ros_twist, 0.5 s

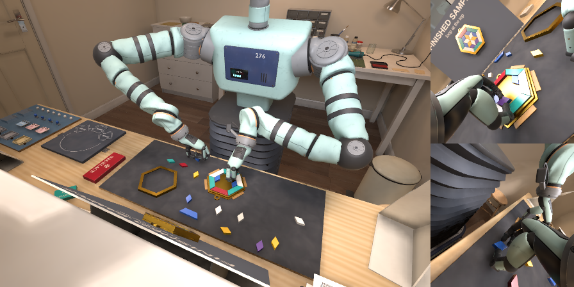R 338 -102 9, -1 4 -100, -12 99 4, 10, tips 15 23 90, 15 55 92, 5 37 62. L 382 50 17, 4 0 -100, -100 3 -4, 6, tips 16 -26 90, 15 -51 91, 5 -38 52. Base. Camera 891 210 543, -74 -33 -59, -41 91 1

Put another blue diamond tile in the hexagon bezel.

right_twist: {linear: {x: 0.001, y: 0.000, z: -0.003}, angular: {x: 0.00, y: 0.00, z: 0.00}}
right_gripper: {position: 0.007}
right_thumb: {thumb_x: -0.001, thumb_y: -0.001, thumb_z: 0.000}
right_index: {index_x: -0.001, index_y: -0.006, index_z: 0.000}
right_middle: {middle_x: 0.000, middle_y: 0.000, middle_z: 0.000}
left_twist: {linear: {x: 0.000, y: 0.001, z: -0.002}, angular: {x: 0.00, y: 0.00, z: 0.00}}
left_gripper: {position: 0.010}
left_thumb: {thumb_x: 0.000, thumb_y: 0.015, thumb_z: 0.003}
left_index: {index_x: -0.002, index_y: -0.018, index_z: 0.005}
left_middle: {middle_x: 0.000, middle_y: 0.000, middle_z: 0.000}
cmd_vel: {linear: {x: 0.000, y: 0.000}, angular: {z: 0.000}}
